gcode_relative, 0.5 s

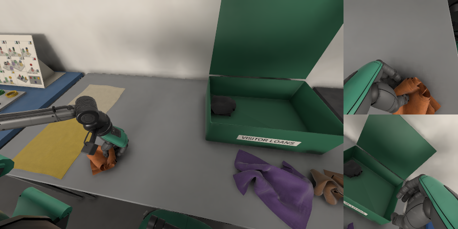R 444 -301 370, 9 1 -100, 98 16 9, 32, tips 15 23 124, 21 70 126, 4 70 125, -12 71 122, -27 73 109. L 268 333 22, -33 44 -84, -50 67 55, 10, tips 15 -32 125, 21 -58 125, 4 -57 125, -13 -53 122, -28 -53 109. Base. Head 19 40. Camera 141 27 479, 62 25 -74, 32 -95 -5

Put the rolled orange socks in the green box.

T1 G91 G1 X0.0 Y0.0 Z0.0 A0.0 B0.0 C0.0 S31.4
T2 G91 G1 X-2.0 Y3.5 Z22.4 A0.0 B0.0 C0.0 S0.0
T2 M100 (thumb) 0.4 -1.0 0.0
T2 M100 (middle) 0.4 1.8 -0.4
T2 M100 (little) -0.1 1.0 0.0
